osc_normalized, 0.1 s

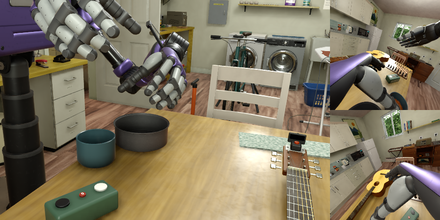R 701 -436 442, 77 11 -62, 15 -99 0, 168, tips 26 -19 216, 37 182 218, 7 183 219, -22 184 213, -49 181 180. L 621 -143 231, -48 -70 -53, -75 64 -16, 168, tips 26 18 216, 37 -182 218, 7 -183 219, -22 -184 213, -49 -181 180. Camera 973 -1027 488, -26 91 -32, 96 29 4

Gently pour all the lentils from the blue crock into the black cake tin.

[0.000, 0.000, 0.000, 0.000, 0.000, 0.000, -1.00, 0.000, 0.000, 0.000, 0.000, 0.000, 0.000, 0.000, 0.000, 0.000, 0.000, 0.000, 0.000, 0.000, 0.000, 0.000, -0.065, -0.080, -0.090, 0.046, -0.025, -0.087, -1.00, 0.000, 0.000, 0.000, 0.000, 0.000, 0.000, 0.000, 0.000, 0.000, 0.000, 0.000, 0.000, 0.000, 0.000, 0.000]
